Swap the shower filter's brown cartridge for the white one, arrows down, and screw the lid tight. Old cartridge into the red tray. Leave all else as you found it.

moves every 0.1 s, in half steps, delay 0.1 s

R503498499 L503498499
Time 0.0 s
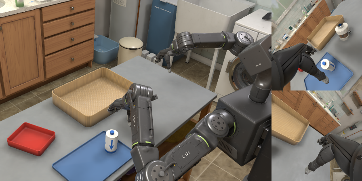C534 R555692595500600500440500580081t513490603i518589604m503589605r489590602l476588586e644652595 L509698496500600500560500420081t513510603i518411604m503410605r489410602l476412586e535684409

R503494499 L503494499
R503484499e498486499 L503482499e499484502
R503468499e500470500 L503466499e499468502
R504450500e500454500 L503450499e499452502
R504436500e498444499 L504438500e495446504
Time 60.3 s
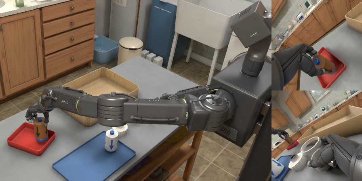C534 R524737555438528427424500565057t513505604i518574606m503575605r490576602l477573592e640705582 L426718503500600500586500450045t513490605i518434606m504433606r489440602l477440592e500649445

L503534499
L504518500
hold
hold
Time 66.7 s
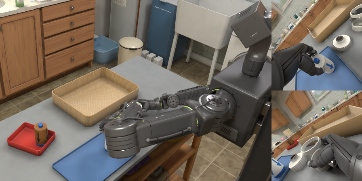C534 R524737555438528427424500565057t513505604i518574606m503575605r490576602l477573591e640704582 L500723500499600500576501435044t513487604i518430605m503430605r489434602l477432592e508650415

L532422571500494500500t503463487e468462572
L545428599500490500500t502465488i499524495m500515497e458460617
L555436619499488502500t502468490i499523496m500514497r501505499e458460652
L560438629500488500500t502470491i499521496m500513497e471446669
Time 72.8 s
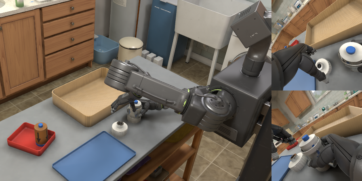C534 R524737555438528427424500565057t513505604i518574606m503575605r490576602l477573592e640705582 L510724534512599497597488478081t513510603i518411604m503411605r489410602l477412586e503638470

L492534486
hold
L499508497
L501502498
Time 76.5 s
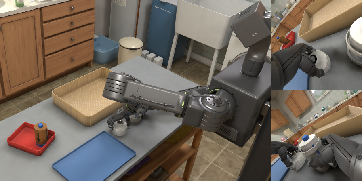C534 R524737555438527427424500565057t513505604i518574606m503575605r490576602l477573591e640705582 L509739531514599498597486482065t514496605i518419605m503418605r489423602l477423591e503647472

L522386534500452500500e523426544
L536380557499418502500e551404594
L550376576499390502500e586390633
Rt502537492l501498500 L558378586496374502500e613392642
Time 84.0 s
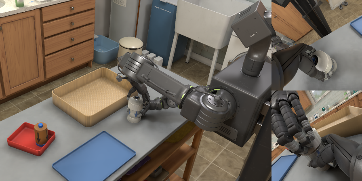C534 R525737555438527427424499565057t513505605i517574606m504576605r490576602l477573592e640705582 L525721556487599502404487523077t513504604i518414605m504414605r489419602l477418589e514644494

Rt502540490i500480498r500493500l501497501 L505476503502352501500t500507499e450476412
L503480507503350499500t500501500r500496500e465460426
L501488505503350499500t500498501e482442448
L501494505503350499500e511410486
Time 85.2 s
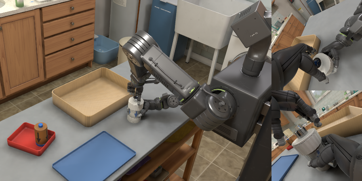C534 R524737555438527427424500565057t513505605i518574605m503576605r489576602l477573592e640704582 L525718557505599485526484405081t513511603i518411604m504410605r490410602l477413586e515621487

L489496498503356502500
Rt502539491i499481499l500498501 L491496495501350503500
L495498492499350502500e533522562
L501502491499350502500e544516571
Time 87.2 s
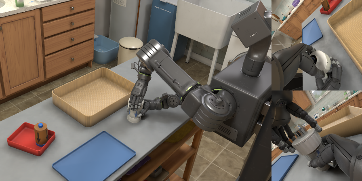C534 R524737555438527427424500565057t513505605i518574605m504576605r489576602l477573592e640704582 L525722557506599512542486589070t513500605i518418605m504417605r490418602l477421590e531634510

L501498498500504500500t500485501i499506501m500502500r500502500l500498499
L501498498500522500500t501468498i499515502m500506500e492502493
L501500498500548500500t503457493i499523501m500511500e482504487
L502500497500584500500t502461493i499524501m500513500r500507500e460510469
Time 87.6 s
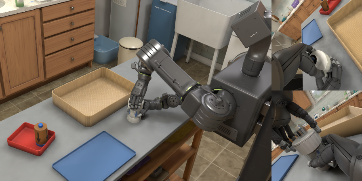C534 R524737555438527427424500565057t513505605i518574605m503576605r489576602l477573592e640705582 L525722557507599512549487586066t513496605i518418605m503418605r489422602l478424591e531634510

L501500498502616501500t502461492i499526499m501515499l499499500e451502457
L500498500503638499500
L502498501503648499500t500461491m501514499r501507500
L504500500501650498500t500460492i500525500e443494436
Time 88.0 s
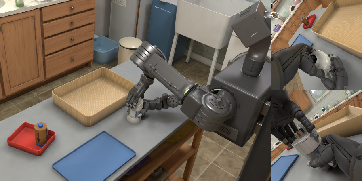C534 R524737555438528427424499565057t514506605i518575605m503576605r489576602l477573592e640705582 L525722557513599505591486538065t514497605i517419605m503419605r489424602l477424591e523633502

Re499500497 L505500499500650500500e427524416
L504500498500650500500
L502500497503650499500
L503500495503650499500
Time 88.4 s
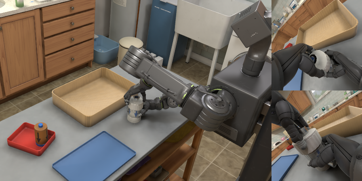C534 R524737555438528427424500565057t514506605i517575605m503576605r489576602l477573592e640705582 L525722557512599493588486454065t513497605i518419605m503419605r489424602l477423591e512635489

L503500495503648499500e462510428
Rt500537492l500501500 L503500495503638499500
L502498497503626499500
L501498498503616499500t500460492e488514477
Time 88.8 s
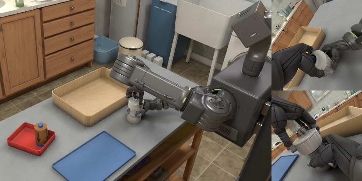C534 R525737555438528427424500565057t513506605i518574605m503576605r489576602l477574592e640705582 L526723556503599485524485404065t513497605i518419605m503419605r489424602l477423591e507635480

L500498500503610499500e481556470
L498498499503608499500
L498498496501616498500
L499500495501630498500
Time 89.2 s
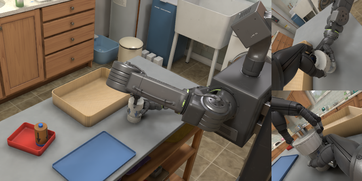C534 R525737555438527427424500565057t513506605i517575605m503576605r489576602l477575592e641706581 L525723556494599486462485409065t513497605i518419605m503419605r489424602l477423591e504645475

Rt500538491l500499500 L500500496501642498500
L502500497501648498500e530556562
L502500497501650498500e543518588
L501500498500652500500e556484606
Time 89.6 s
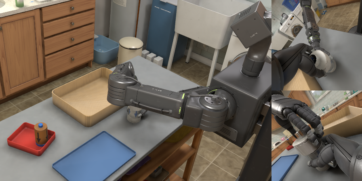C534 R524737555438527427424500565057t513506605i518574605m503576605r489576602l477574592e640705582 L525723556487599495407486465065t513497605i518419605m503418605r489424602l477423591e508655483

L501498498499640502500e562460607
Rl500498501e494496506 L503498499499620502500e569442602
L502498501499586502500e561446581
L500498500498548503500
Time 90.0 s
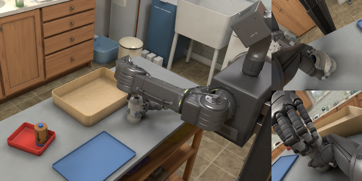C534 R525737555438527427424500565057t512506605i518574605m504576605r489577602l477575592e640705582 L525723556489599506409487539065t513497605i518420605m503419605r489425602l477423591e518647499

hold
Rt502538491l500499500 L499498497t499460492r502505500
hold
hold
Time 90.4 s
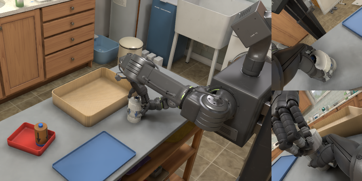C534 R525737555438527427424500565057t513506605i518574605m504576605r489577602l477574592e640705582 L525723556489599507415487552065t513497605i518419605m503419605r489425602l477423591e520646502

Lt498469496i499518501m500510500r501505500
L501496498t499489500i499506501m500503500r500502500
Lt500501500i500499500m500499500r500499500
L502494497502498501500t500501500i500499500m500499500r500499500l500499499
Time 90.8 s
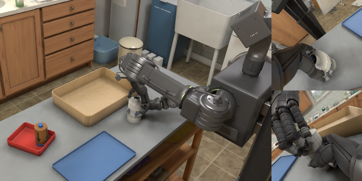C534 R525737555438527427424499565057t513506605i518574605m504576605r489576602l477574592e640705582 L525723556488599507416487552068t513499605i518418605m503418605r489424602l477423591e520645502

L504492498502478501500t500501500i500498500m500498500r500498500l500498499
L505490496500454500500t500501500i500498500m500498500r500497500l500497499e476500469
L507486497500414500500t500506500i500495500m500495500r500493500l499492497e456506445
L505482499500384500500t500511498i500495499m500494500r500491500l499488494e446500423
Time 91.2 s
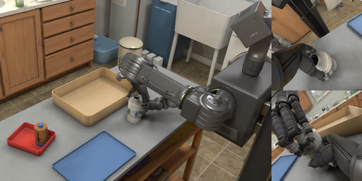C534 R525737555438527427424499565057t513506605i518574605m504576605r489576602l477574592e640705582 L525721556486599504406486531076t513503605i518415605m503415605r489420602l477421590e517645497

L504478500500362500500t500510498e442494409
L504476505501352498500t500505499m500498500r500494500l500495497e453476416
L504482505503350499500t500501500i499500500e468454429
L501488505503350499500e483442450
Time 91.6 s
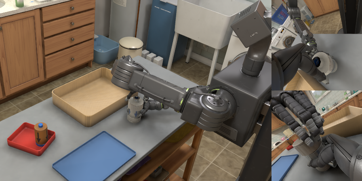C534 R524737555438528427424500565057t513506605i518574605m503576605r489576602l477574592e640704582 L526719556486599493409484462081t513512603i518411604m503410605r489411602l477415587e510643487

L501494505504352498500e505420480
L501496505504358498500
L499496502504380498500e575374561
Rl500501500 L497496498503406499500e568406555
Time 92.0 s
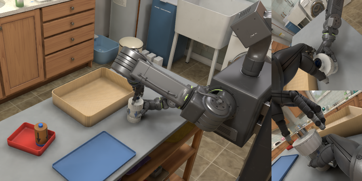C534 R524737555438528427424500565057t513506605i518574605m503576605r489576602l477574592e640705582 L526718557495599485469484406081t513511603i518411604m503410605r489410603l477415587e510629483

L495496497503426499500e542452532
L497498498503434499500e508492507
L497500498502428501500e478528487
L496500500502402501500e454570472
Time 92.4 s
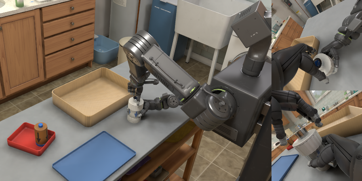C534 R525737555438527427424500565057t513506605i518574605m503576605r489577602l477575592e640705582 L525718557502599485513485402081t513511603i518411604m503410605r489410603l477415587e518617489

L493498500502376501500e452592478
L490496497502358501500
L490496494502350501500
L495498492501350503500e531526561
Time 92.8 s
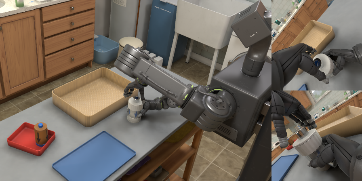C534 R524737555438527427424500565057t513506605i518574605m503576605r489577602l477575592e640704582 L524718557512599492581485443081t513511603i518411604m503410605r489410603l477415587e512631488

L500502493499350502500e546514572
L502506492499350502500e558504579
L503512490497350501500e566504581
L505518491497350501500e563512573
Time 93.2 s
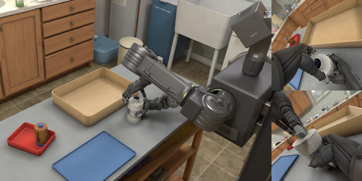C534 R524737555438527427424500565057t513506605i518574605m503576605r489577602l477575592e640704582 L524719557514599504596485525081t513511603i518411604m503410605r489410603l477415587e520632499

L507520492497356501500e561516565
L508518495499376502500e554516553
L507514500500404500500e545512541
L504508500500442500500
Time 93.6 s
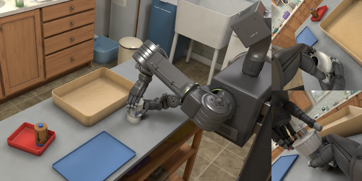C534 R524737555438527427424500565057t513506605i518574605m503576605r489577602l477575592e640705582 L524722556508599511558486581081t513511603i518411604m503410605r489410603l477415587e528634507

hold
hold
hold
hold
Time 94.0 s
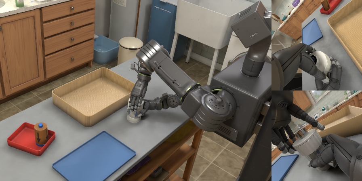C534 R524737555438527427424500565057t513506605i518574605m503576605r489577602l477575592e640705582 L524723557506599512542486590081t513511603i518411604m503410605r489410603l477415587e531635510

L503498499t500496501i500503501m500504500r500503500l500504502
L504498500t500491501i500509501m500510500r500509500l500509504
Lt500489501i500512501m500512500r500511500l500510504
Lt499487500i500512500m500512500r500511500l500505502
Lt499497501i500500501m499500500r500504500l499497499
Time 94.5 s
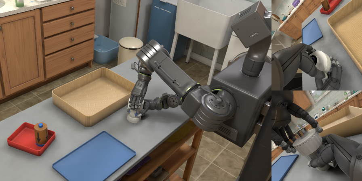C534 R525736555438527427424500565057t513506605i518574605m503576605r489577602l477575592e640705582 L525723557506599512542486590069t513501604i518420605m503420605r489422603l478427592e531635510

L501500498500504500500t500482501i500507502m500503500
L503500499500522500500t501466499i499517502m500508500e495502497
L503500499500548500500t502460494i499524500m501513499e482504487
L501500498500586500500i499525500m501514499e462508470
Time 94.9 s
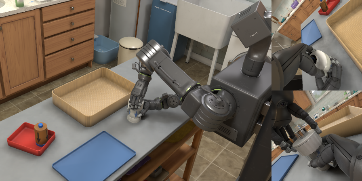C534 R525737555438527427424500565057t512506605i518574605m503576605r489577602l477575592e640704582 L525723557507599511552487584066t514497605i518418606m503418605r489422603l477423591e530635510

L500500500503618499500i499526500m501515499r501506500e451500457
L502498501503638499500i499525500
Rt503538491i500481498r501493501l500498500 L503498499503646499500
L504500498500648500500e445494437
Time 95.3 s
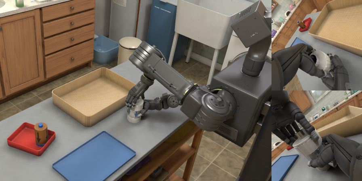C534 R524737555438527427424500565057t513506605i518575605m503576605r489577602l477575592e640704582 L525723557513599504595486527066t514497605i518419606m503419605r489424602l477423591e523633503

L505500499500650500500e428524417
L504500498500650500500
Rt501537492i499482499m500489499r501494500l500497501 L502500497503648499500
L503500495503648499500e450514416
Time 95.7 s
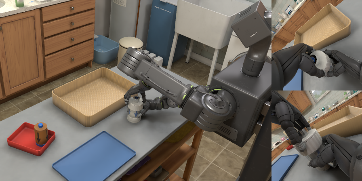C534 R524737555438528427424500565057t513506605i518575605m504576605r490577602l477574592e640705582 L526723557512599491582486444066t514497605i518419606m503419605r489424602l477423591e512635489

Rt501536492 L503500495501648498500e457520423
L501500494501640498500t500462493r500505500e466522436
L500500496503630499500
L499498497503622499500e485524470
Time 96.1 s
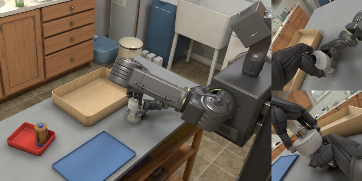C534 R525737555438528427424500565057t513506605i518574605m503576605r490577602l476574592e640704582 L526723556502599485514485402066t513497605i518419606m502419605r489424602l477423591e506637479

Rm500490499r500494500l501499500 L498498499503616499500e482564471
Re499504497 L498498499501616498500
L498500496499624497500
L498500496500636496500
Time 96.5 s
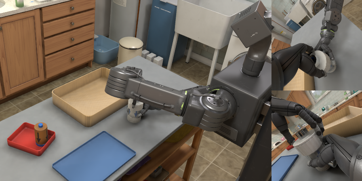C534 R524737555438528427424500565057t514506605i518575605m503576605r490577602l477574592e640705582 L525723556492599487456484412066t513497605i518419606m503419605r489424603l477423591e504644475

L500500496500644496500
L502500497500648496500e535544577
L502502497498650496500e549502597
L501500498497648498500e560472613
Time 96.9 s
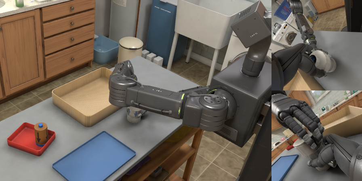C534 R524737555438528427424500565057t513506605i518575605m503576605r490577602l477574591e640705582 L524723556486599498402486484066t514497605i518419606m503419605r489424602l477423591e509656485

L503500499498632499500e565446609
Rt501537492m500489499l500497501 L502498501498606499500e571434599
L502498501499568502500
L499498502499534502500t499461494m502513500r501502500e535472539
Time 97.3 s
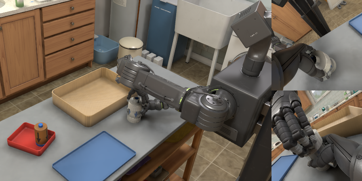C534 R525737555438527427424499565057t513506605i518575605m503576605r490577602l477574592e640705582 L525723556488599507413487548066t514497605i518419606m503419605r489425602l477423591e519647500

L500498500
hold
Lt499462494i498524500m502514499r501505500
hold
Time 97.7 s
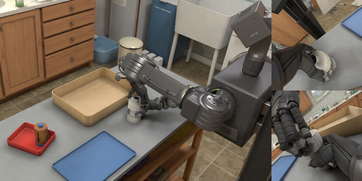C534 R524737555438527427424499565057t513506605i518575605m503576605r490577602l477574592e640705582 L524723556489599507416487552066t513497605i519419606m504419605r489424602l477423591e520645502

Lt499478499i498513501m501508500r500503500
L501498498t500498500i500501500m500501500r499500500l500499500
L502496497t500501500i500499500m500499500r500499500
Lt500501500i500499500m500498500r500498500l500498499
L504494498500490500500t500501500i500498500m500498500r500497500l500498499
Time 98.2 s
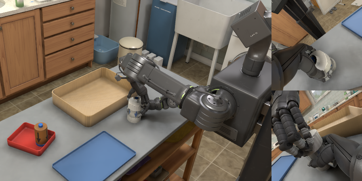C534 R524737555438527427424500565057t513506605i518575605m503576605r490577602l477574592e640705582 L524723556488599507416486552071t513500605i519417605m504417605r489423602l477422591e520645502

L507494497500470500500t500501500i500498500m500497500r500497500l500497499e484506481
L507490497500438500500t500509499i500495499m500494500r500492500l500492496e466506459
L507484497502400501500t500511498i499496499r500489500l500492496e447506433
L506478501502372501500t500508498i499497499e441500416
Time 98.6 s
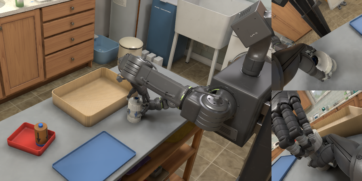C534 R524737555438527427424500565057t513506605i518575605m503576605r490577602l477574592e640705582 L525722556486599503404486524081t513508604i519412605m504411605r489414603l477415587e516645496

L505474503501358498500t500502500e446488412
L504476505501352498500e460464422
L501484505501350498500e474448438
L501492505503350499500e490434459
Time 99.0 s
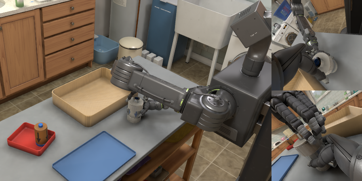C534 R524737555438528427424500565057t513506605i518575605m503576605r490577602l477574592e640705582 L526719556487599491418484445081t513511603i518411604m504411605r489410602l477412586e508640483

L501496505504352498500e521402501
L503496507507366497500
L499496502504392498500e575384561
L497496498503416499500e558426544
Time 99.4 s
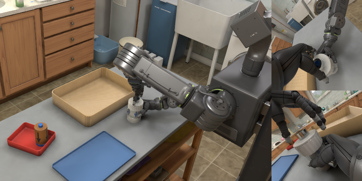C534 R524737555438528427424500565057t513506605i518575605m503576605r490577602l477574592e640704582 L526719558497599486482485403081t513510603i518411604m504411605r489410602l477412586e515621487

L496496495501430498500e525472517
L497498498503436499500e493508496
L497498498502422501500e465544477
L496500500502396501500e449584469
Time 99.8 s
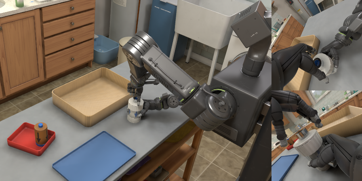C534 R524737555438528427424500565057t513506605i518575605m503576605r490577602l477574592e640705582 L526719557504599485522485404081t513510603i518411604m504411605r489410602l477412586e516620488

L491496499502370501500e461592488
L490496497502354501500
L491496495501350503500
L495500492499350502500e535524566
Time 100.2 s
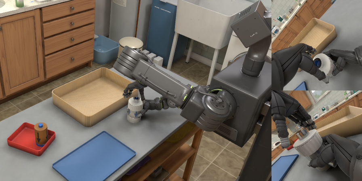C534 R524737555438528427424500565057t513506605i518575605m503576605r490577602l477574592e640704582 L524718557513599493584485448081t513510603i518411604m504411605r489410602l477412586e512632488

L500504493499350502500e551506575
L503510490499350502500e565496583
L505514491499350502500e568500581
L507518492497350501500e565514574
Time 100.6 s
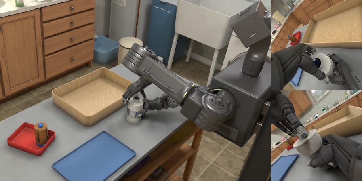C534 R524737555438528427424500565057t513506605i518575605m503576605r490577602l477574592e640705582 L524719557514599504597485521081t513510603i518411604m504411605r489410602l477412586e518633497

L506520494497362501500e561516562
L507518497498382499500e552516550
Rt502537492i500481499r500493500l501498500 L505512499500416500500e539510535
L504504500500454500500
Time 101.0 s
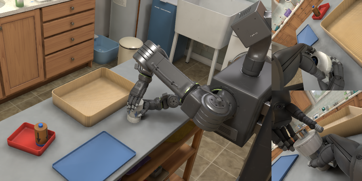C534 R524737555438528427424500565057t513506605i518574605m503576605r490577602l477574592e640705582 L524723556507599512550486586081t513510603i518411604m504411605r489410602l477412586e530635509

hold
hold
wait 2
Rt502538491l500497501 L501500498t499493501i500509501m500505500r500506500l500504502
Lt499488501i500515501m500511500r500511500l500508504
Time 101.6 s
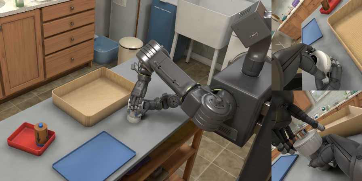C534 R524737555438527427424500565057t513506605i518574605m503576605r489577602l477574591e640705582 L525723557506599512543486589081t513510603i518412604m504411605r489410602l477412586e531635510

L503500499t500488501i500514501m500512500r500511500l500508504
Lt500495501i500499500m500512500r500511500l500506503
Lt500496503i500505501m499500500r500505500l500504502
L501500498500502500500t500480503i499515501m500504500
